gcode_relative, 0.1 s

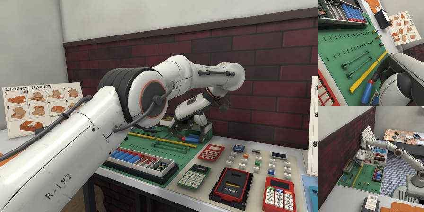R 795 35 20, 32 10 -94, -30 95 0, 39, tips 21 22 175, 22 103 162, 9 62 94, -14 57 84, -30 58 76. Base. Camera 97 -271 309, 83 53 -20, 53 -85 -3

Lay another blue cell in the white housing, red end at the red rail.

G91 G1 X-0.4 Y1.2 Z4.9 A0.0 B0.0 C0.0 S23.6
M100 (middle) 0.0 1.1 -1.5
M100 (little) -0.3 0.2 -1.1
